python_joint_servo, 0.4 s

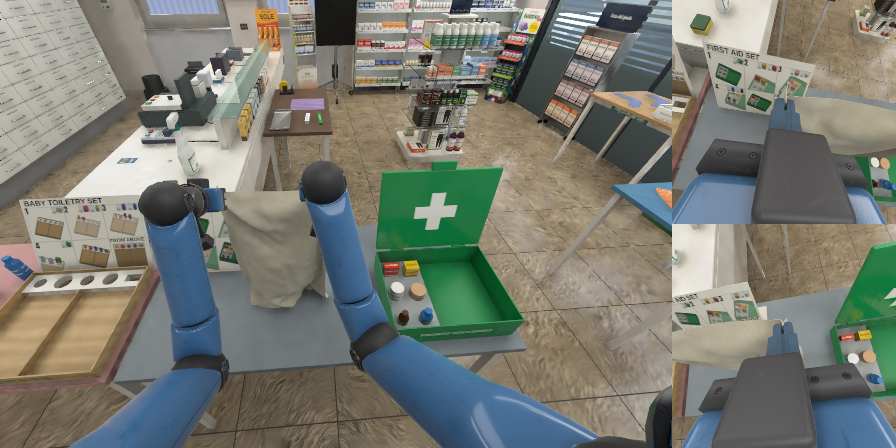R joints -26 41 108 -20 -102 13, 665 -13 1245, 77 1 -64, 1 -100 0, 3. L joints 4 34 120 4 -99 -2, 668 246 1238, 82 0 -58, 0 -100 0, 2. Torso joints 717. Base. Camera 113 -6 1649, 73 -6 -68, -8 -100 0
right.servo_j([-0.451, 0.722, 1.888, -0.342, -1.777, 0.222])
right.gripper.move(0.003)
left.servo_j([0.074, 0.585, 2.092, 0.063, -1.720, -0.034])
left.gripper.move(0.002)
torso.move(0.717)
base.move(0.000, 0.000, 0.000)

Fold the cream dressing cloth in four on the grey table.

right.servo_j([-0.453, 0.865, 1.804, -0.352, -1.832, 0.205])
right.gripper.move(0.004)
left.servo_j([0.094, 0.743, 2.041, 0.081, -1.827, -0.035])
left.gripper.move(0.000)
